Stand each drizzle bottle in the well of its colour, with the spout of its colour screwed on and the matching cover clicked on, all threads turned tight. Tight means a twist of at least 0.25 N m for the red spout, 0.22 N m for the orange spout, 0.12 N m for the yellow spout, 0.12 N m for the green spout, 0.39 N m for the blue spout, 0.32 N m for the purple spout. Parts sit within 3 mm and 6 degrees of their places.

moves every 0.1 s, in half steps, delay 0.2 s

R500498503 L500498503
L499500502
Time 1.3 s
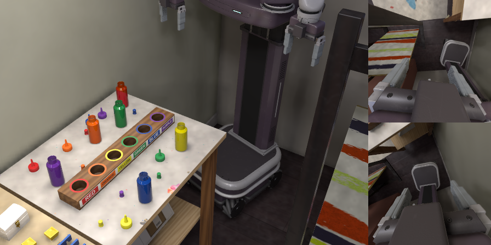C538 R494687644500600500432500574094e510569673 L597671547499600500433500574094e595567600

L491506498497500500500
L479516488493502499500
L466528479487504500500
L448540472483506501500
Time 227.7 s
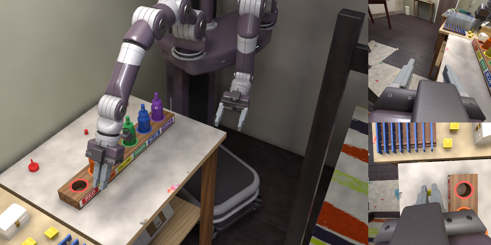C538 R447721464481589459409500542012e481627542 L542728533469527409405499531069e562643591

R504460606501510498500
R503462605501510498500
R504464603503512500500
R504470598503512500500
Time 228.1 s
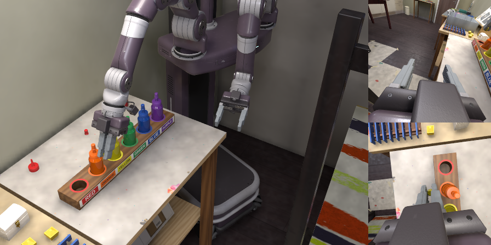C538 R447714484479589460412500548012e484615553 L542728533469527409405499531069e562643591

R501480588501512498500
R502496559501508498500
R501508530
R499508510503502500500
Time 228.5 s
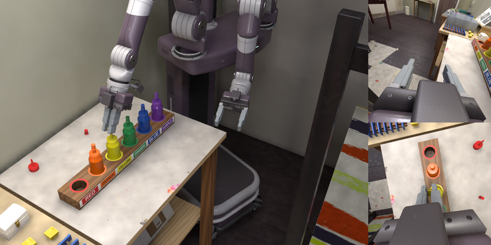C538 R448708505476589462417501555012e487605566 L542728533469527409405499531069e562643591

hold
hold
hold
hold
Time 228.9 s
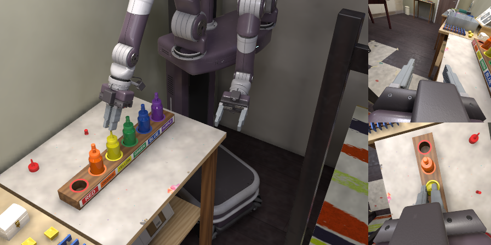C538 R448710508475590464418500557012e487605567 L542728533470527409405499531069e562643591

R500502506
R499508507
R500512506
R500512503
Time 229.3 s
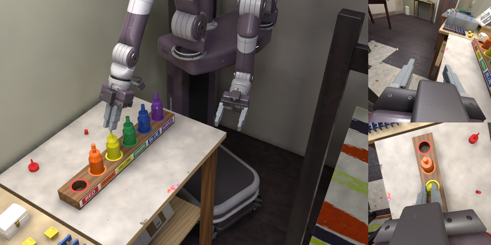C538 R448710509475590464418500557012e487605567 L542728533470527409405499531069e562643591

hold
hold
hold
R502494501
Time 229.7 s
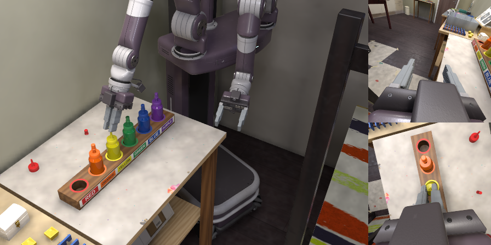C538 R448712509475590464418500557012e486606566 L542728533469527409405499531069e562643591

R502488501
R500488503
hold
hold
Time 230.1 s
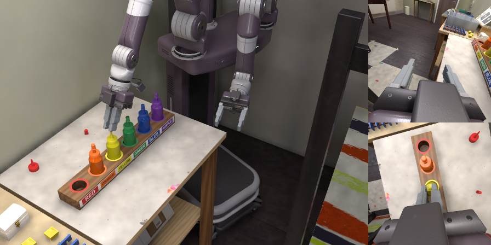C538 R448711509475590464418500557012e487605567 L542728533470527409405499531069e562643591

R502498501
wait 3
R503498500
hold
hold
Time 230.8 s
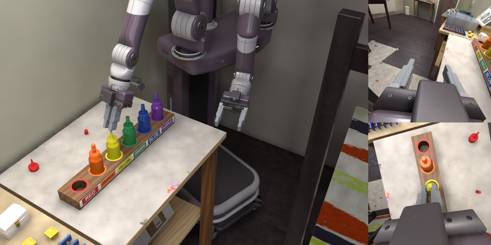C538 R448710509475590464418500557012e487605567 L542728533470527409405499531069e562643591

hold
R500500503
R499504502
R499508502
R502510501
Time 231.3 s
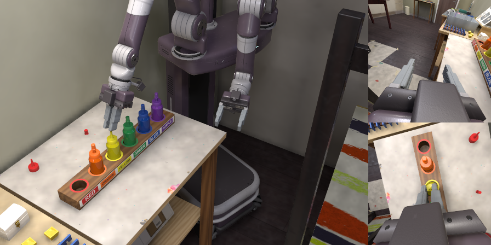C538 R448711509475590464418500557012e487605567 L542728533470527409405499531069e562643591

R502506501
hold
hold
R500506503
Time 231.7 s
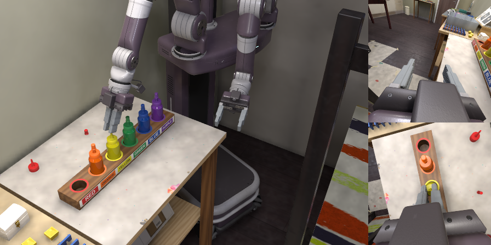C538 R447713509475590464418500557012e486607566 L542728533470527409405499531069e562643591

R500514503
R502514501
R502512501
R503512503
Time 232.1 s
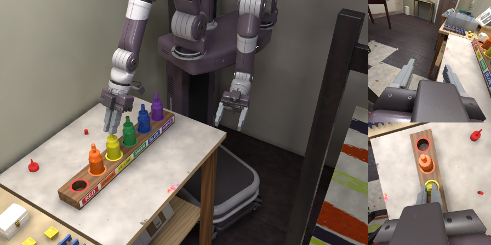C538 R447714509475590464418500557012e485608565 L542728533470527409405499531069e562643591

R503516503
R503520503
R503522503501500498500
hold
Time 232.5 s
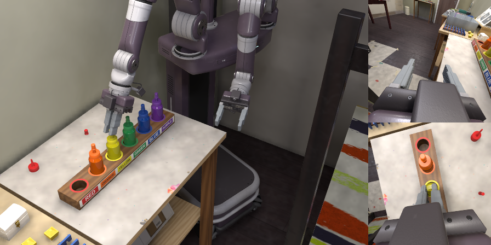C538 R447715509474589463418500557012e485608564 L543728533469527409405499531069e562643591

hold
R503510503
R503500503503500497516
R503498503
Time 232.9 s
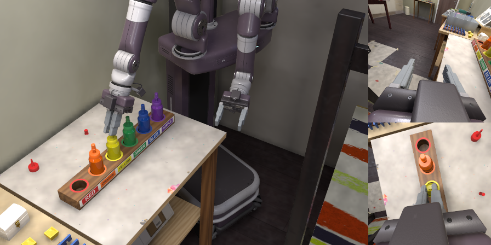C538 R447715509474589463418500557012e485609565 L543728533469527409405499531069e562643591

hold
hold
R502494504
R500488503
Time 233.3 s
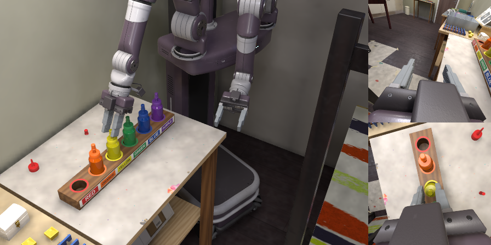C538 R447716509475590464418500557028e485608565 L542728533470527409405499531069e562643591

R499480502500500500522
R489470501500502500500
R472466499500506500500
R440488496501512498500
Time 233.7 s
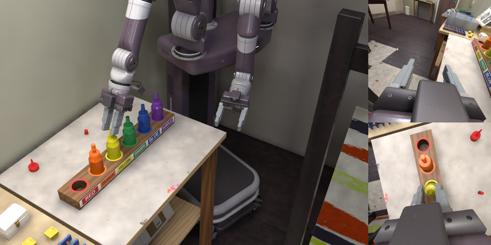C538 R447713509475590464418500557033e485607566 L542728533470527409405499531069e562643591

R413516494503516500500
R401532492503516500500
R400536494503516497500
R402534495503516497500
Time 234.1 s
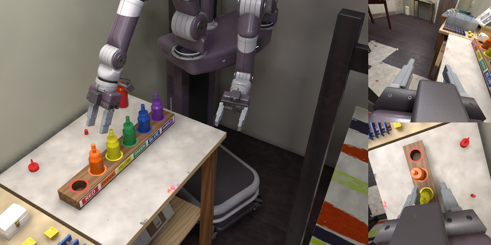C538 R435711508473590467422500563050e480609564 L543728533469527409405499531069e562643591

R403534497503514500500
R402536495503512500500
R403536494501512498500
R400536494501514498500
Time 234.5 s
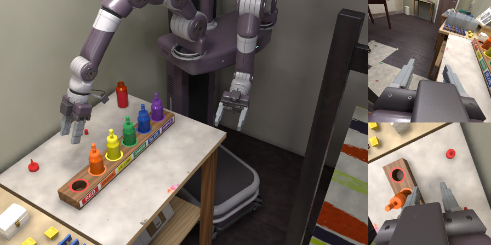C538 R413719505472592472430501571050e466621559 L542728533469527409405499531069e562643591

R403536494503512500500
R413540494502510501500
R427540496500508500500
R454532498
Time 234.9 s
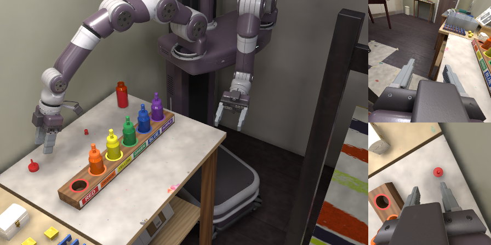C538 R391727503472593477437500577050e453639555 L542728533469527409405499531069e562643591

R482524500
R497510500
hold
hold
